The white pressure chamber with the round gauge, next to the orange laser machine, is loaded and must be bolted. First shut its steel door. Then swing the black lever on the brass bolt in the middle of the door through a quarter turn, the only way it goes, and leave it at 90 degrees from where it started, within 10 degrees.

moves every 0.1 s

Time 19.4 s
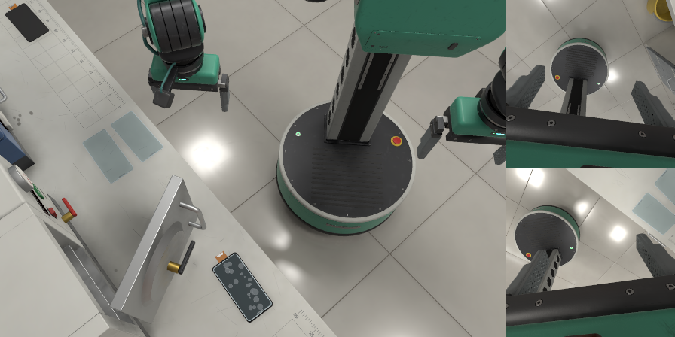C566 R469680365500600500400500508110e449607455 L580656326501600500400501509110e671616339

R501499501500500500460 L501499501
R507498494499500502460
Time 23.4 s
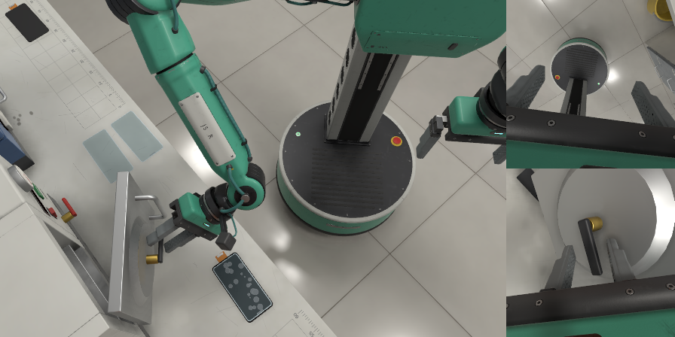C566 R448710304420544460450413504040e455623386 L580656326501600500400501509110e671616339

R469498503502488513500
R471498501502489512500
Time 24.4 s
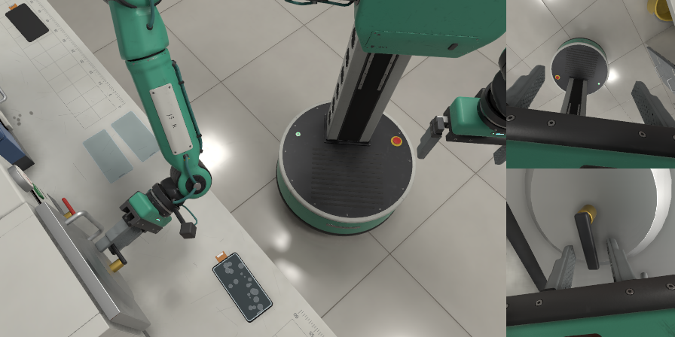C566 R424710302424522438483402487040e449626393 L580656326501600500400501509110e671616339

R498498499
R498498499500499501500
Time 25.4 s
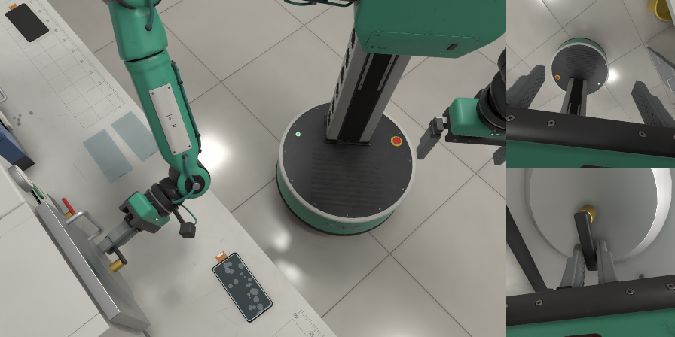C566 R424710302425521437484402486015e449625393 L580656325501600500400501509110e671616339

R502494502505500504500e509493490
R502491501510500508500
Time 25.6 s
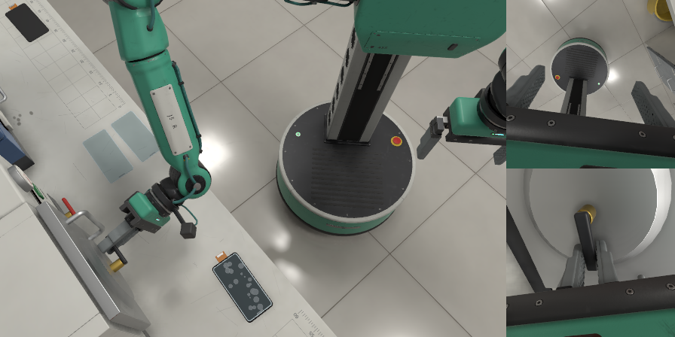C566 R424709302424521438487402483015e451624392 L580656326501600500400501509110e671616339

R502490501513500511500e513490487
R503490501514500512500e506497493
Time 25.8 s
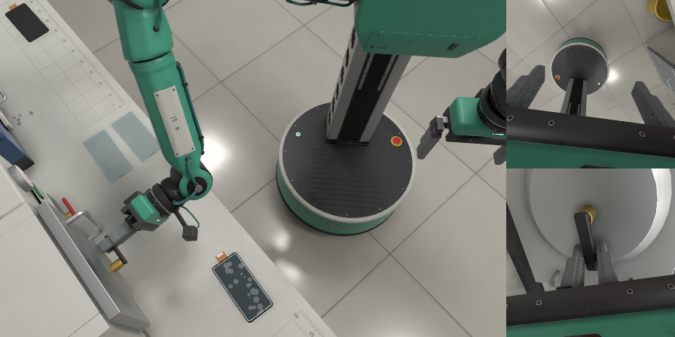C566 R424708302422520440495404473015e454621390 L580656325501600500400501509110e671616339

R503490501514500512500e504500494
R503490500514500512500e502501496
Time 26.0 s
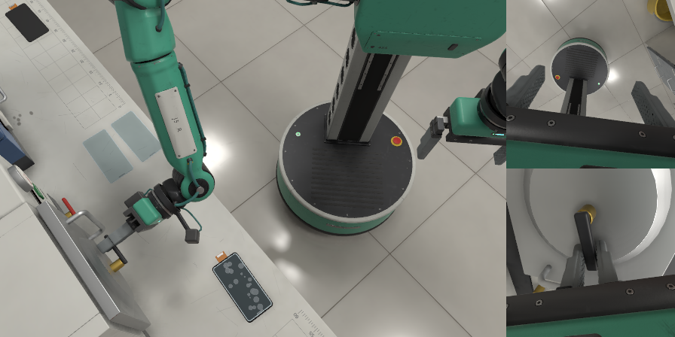C566 R425707302421520443504407463015e454621389 L580656325501600500400501509110e671616339

R503491500515500513500e503502494
R504491499515500513500e502503494
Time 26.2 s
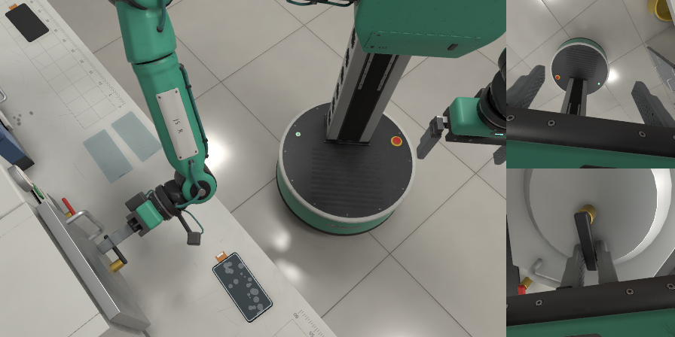C566 R425705301419519445513413453015e455621388 L580656326501600500400501509110e671616339

R504492499515500513500e503503493
R504492499514500512500e503504493
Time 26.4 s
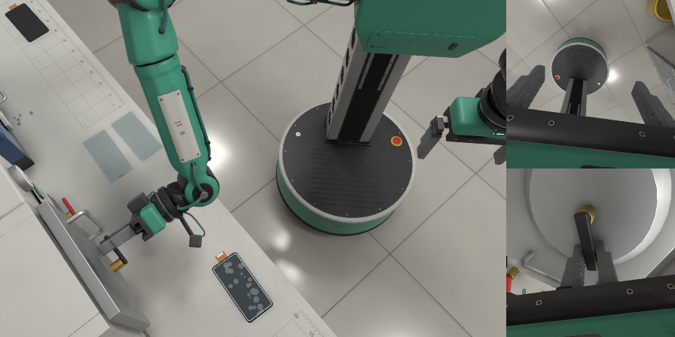C566 R425704301417517447520420443015e455621387 L580656326501600500400501509110e671616339

R504493498515500513500e504504492
R505493498515500513500e503505492
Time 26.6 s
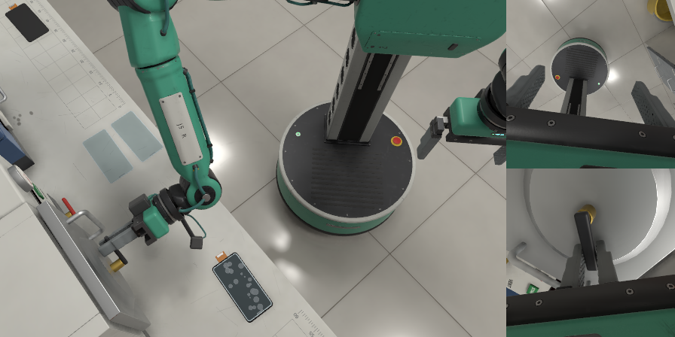C566 R426702300416515448528430435015e456621386 L580656326501600500400501509110e671616339

R505494498515500513500e504505491
R505494497515500513500e503506491
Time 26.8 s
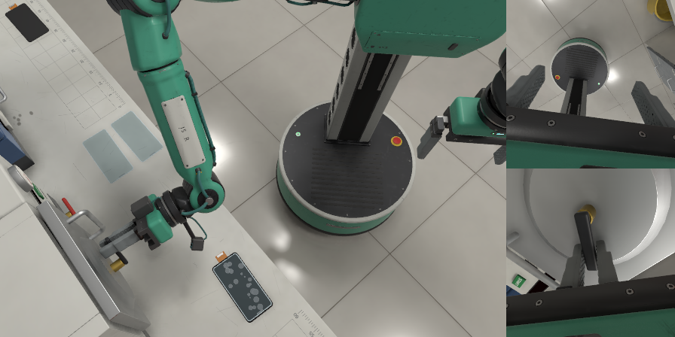C566 R427701299414513450534440427015e456622385 L580656326501600500400501509110e671616339

R505495497515500513500e504507490
R505496497515500513500e503508491
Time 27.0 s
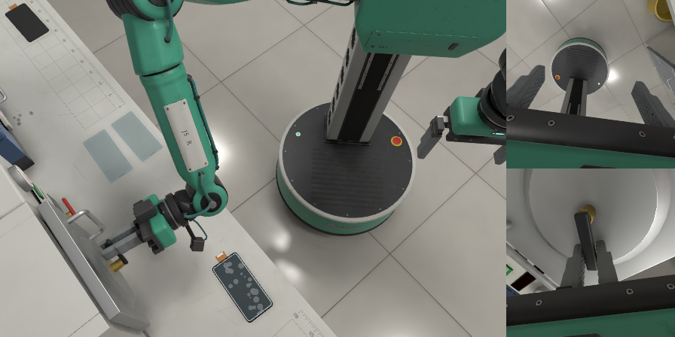C566 R428700298413510451539452421015e457623384 L580656326501600500400501509110e671616339

R505496497515500513500e507505488
R505497497515500513500e507504488
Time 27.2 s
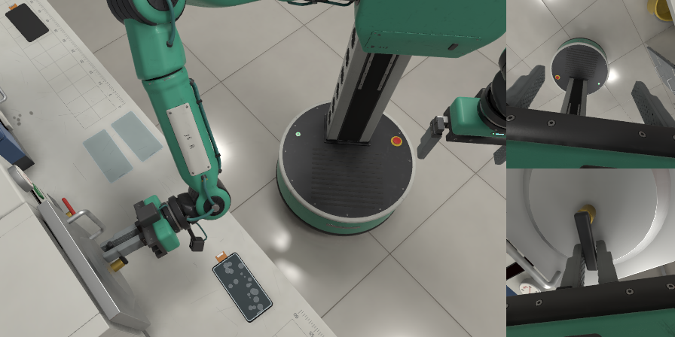C566 R428699297413507452543465417015e458624382 L580656326501600500400501509110e671616339

R505497497515500513500e506506489
R505498497515500513500e504509490
